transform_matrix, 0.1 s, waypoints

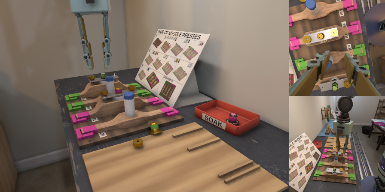R 555 39 174, 0 -2 -100, -93 37 -1, 41. Camera 398 -697 329, 38 85 -37, 90 -42 -3
matrix: -0.374 -0.927 0.002 0.555 -0.927 0.374 -0.021 0.039 0.019 -0.010 -1.000 0.174; gripper: 0.041

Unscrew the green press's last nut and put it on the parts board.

matrix: -0.752 -0.659 -0.002 0.544 -0.659 0.752 0.005 0.133 -0.002 0.005 -1.000 0.154
